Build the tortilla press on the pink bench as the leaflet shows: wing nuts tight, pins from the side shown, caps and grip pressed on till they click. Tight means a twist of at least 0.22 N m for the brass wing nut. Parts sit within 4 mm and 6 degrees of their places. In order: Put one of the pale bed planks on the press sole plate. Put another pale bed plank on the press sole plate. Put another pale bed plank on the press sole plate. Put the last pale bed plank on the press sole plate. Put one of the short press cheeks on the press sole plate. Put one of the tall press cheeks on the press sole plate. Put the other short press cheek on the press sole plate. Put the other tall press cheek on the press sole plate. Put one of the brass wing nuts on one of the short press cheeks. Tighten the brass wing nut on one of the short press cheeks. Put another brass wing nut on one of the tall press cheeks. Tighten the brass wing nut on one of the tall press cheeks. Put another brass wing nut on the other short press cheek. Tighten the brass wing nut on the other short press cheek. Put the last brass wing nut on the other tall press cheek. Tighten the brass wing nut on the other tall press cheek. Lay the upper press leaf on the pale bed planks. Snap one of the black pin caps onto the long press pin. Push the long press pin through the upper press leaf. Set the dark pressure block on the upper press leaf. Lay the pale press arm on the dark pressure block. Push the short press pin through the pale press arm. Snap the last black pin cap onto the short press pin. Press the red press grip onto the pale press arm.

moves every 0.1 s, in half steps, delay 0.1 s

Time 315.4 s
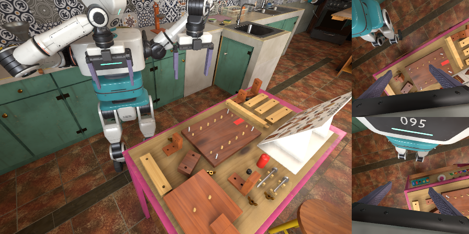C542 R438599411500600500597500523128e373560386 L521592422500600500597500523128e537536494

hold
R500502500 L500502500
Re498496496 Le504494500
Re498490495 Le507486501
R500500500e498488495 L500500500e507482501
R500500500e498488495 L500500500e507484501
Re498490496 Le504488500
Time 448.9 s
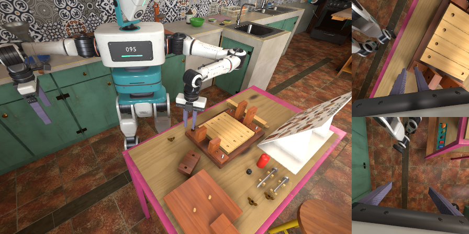C542 R358628398500600500549500413128e312576454 L521650399502600498595498468028e577584450

hold
hold
hold
hold
hold
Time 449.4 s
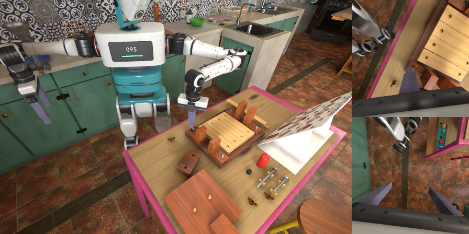C542 R358627397500600500549500413128e313576454 L523650399503600498595497469000e577584450

hold
L483536506505518506500
L483536506507532506500
L483536506507546506500
L482536504507556506500
L479536503505560506500
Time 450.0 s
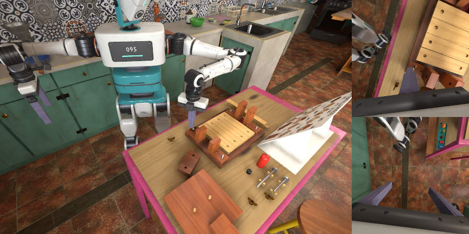C542 R358627398500600500549500413128e312576454 L524650399503600498587496452000e577584451

L478536501505560506500
L478536499505560506500e498502495
L476536500506558508500e494504492
L476536500506546508500
L475536502505534506500
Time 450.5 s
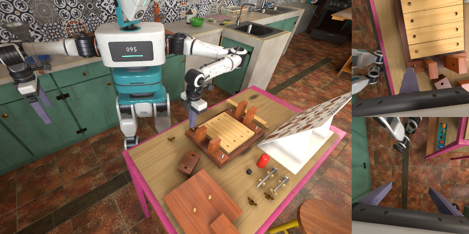C542 R358627398500600500549500413128e312576454 L524650399503600498553497415000e577583451

L475536502505526506500
L475536502504524509500
L475536502504524509500
L473536503505528506500
L474536505505540506500
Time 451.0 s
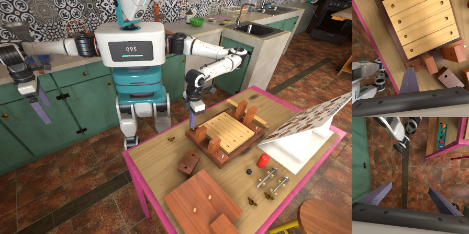C542 R358627398500600500549500413128e312576454 L524650399503600498534497406000e577583451

L474536505506554508500
L474536505506560508500
L473536503506560508500
L476536504506560508500
L483536506505560506500
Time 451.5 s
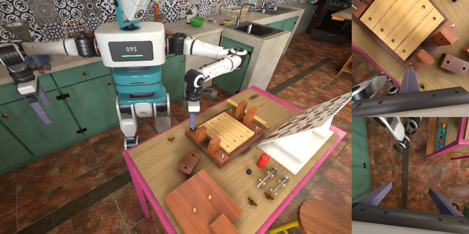C542 R358627397500600500549500413128e312576454 L523650399503600498492498400000e577583450

L483536506505560506500
L483536506505560506500e500506500
L482536504505560506500e499504498
L482536504505560506500
L485536505505560506500
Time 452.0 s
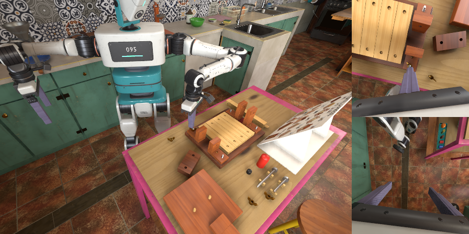C542 R358627397500600500549500413128e312577454 L523650399503600498443500418000e577582450

L485536505504560505500
L486536504504560505500
L486536502505560506500
L486536504505560506500
L489536505504560505500
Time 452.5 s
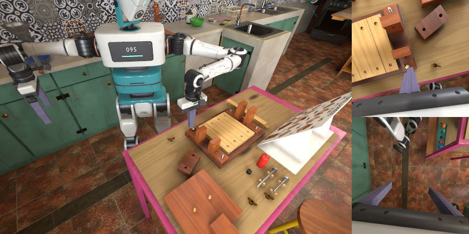C542 R358627397500600500549500413128e312577454 L522650399502600498409501458000e577583450

L491536504504558505500
L491536504504558505500e500502500
L491536504504558505500
L491536504504558505500
L490536502504560505500
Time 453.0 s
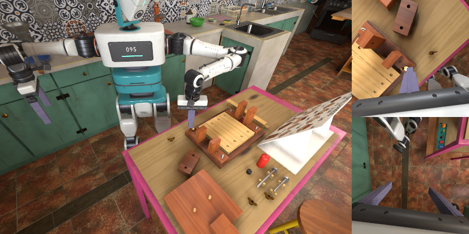C542 R358627397500600500549500413128e312576454 L522650399502600498400502509000e577582450

L489536500504556505500
L488536499504536505500
hold
hold
L500502496500500500500
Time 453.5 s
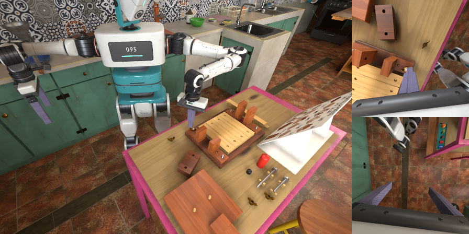C542 R358627398500600500549500413128e312576454 L523650400502600500409502542000e577582450

hold
hold
hold
hold
hold
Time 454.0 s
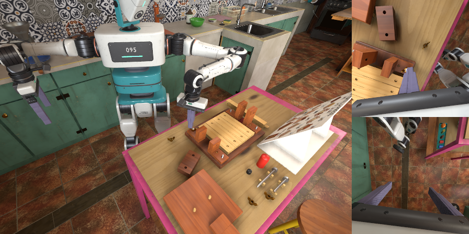C542 R358627397500600500549500413128e312577454 L522650399503600499409503542000e577582449

hold
L500500500
hold
hold
hold
L500500500500500500528
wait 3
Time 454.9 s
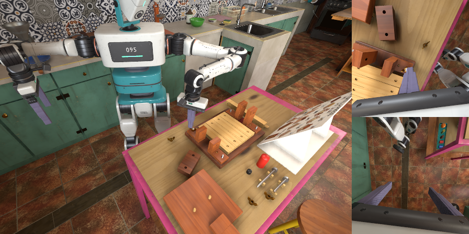C542 R358627397500600500549500413128e312576454 L523650399502600500409502542000e577582450

hold
hold
hold
L496506500501502502500
L492514501500504504500
L492506501
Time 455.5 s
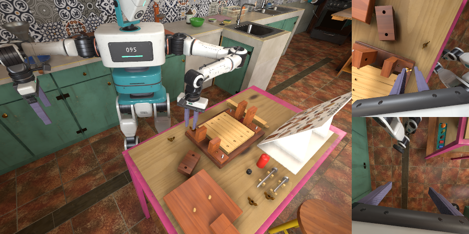C542 R358627397500600500549500413128e312576454 L522650399502600500410502543028e577582450

L496490502501500502500
L498484501501474502500
L500492500500432500500
L500498500500404500500
L500502500500398500500
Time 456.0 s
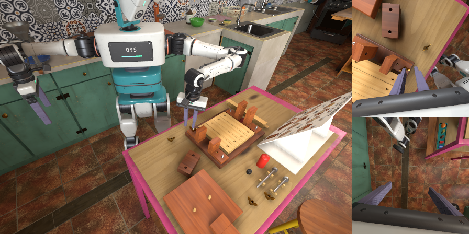C542 R358628397500600500549500413128e312576454 L521649400500600500402500521028e577582450

L500502500500398500500e499494498
L500500500500398500500
L500500500500396500500
L500502500500396500500
L500500500500398500500
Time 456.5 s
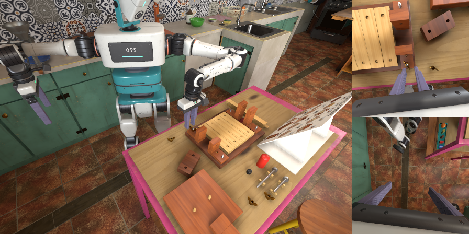C542 R358628397500600500549500413128e312577454 L521649400500600500428500430028e577582450

L500500500500398500500
L500500500500398500500e500500500
L500500500500398500500
L500500500500398500500
L500500500502396499500e498500496
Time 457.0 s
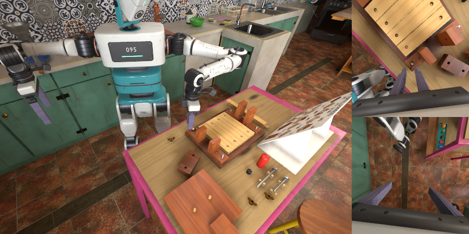C542 R358628397500600500549500413128e312576454 L521649400500600500527500404028e577583450

L500500500500396500500
L500502500500398500500
L500504500501426502500
L500508500501466502500
L500512500500492500500e499494498
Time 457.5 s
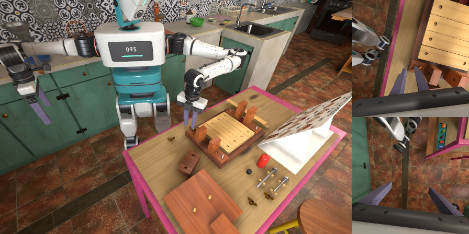C542 R358628397500600500549500413128e312576454 L521650400500600500589500455028e577584450

L500518500e499498498
L500518500
L500518500
L500520500
L500522500503500501472
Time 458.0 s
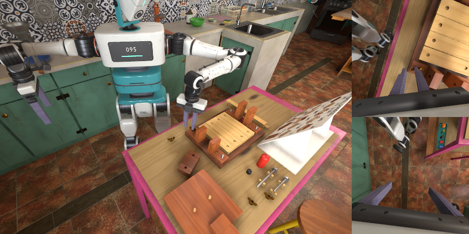C542 R358627397500600500549500413128e312576454 L521652400501600499590499456028e577583450

hold
hold
hold
L490524507
hold
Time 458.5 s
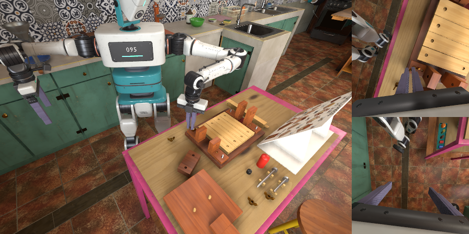C542 R358628397500600500549500413128e312576454 L522652399502600499590497457009e577583449

hold
hold
L490522507502516505500
L490522507504532505500
L490522507505544506500
L489522505505552506500
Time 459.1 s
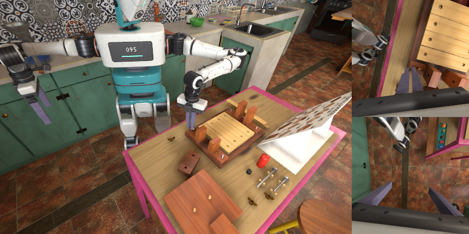C542 R358628397500600500549500413128e312576454 L522652399503600499585497448009e577583449

L488522503503558507500
L487522501503556507500
L487522499503544507500
L486522498503530507500
L486522498503524507500
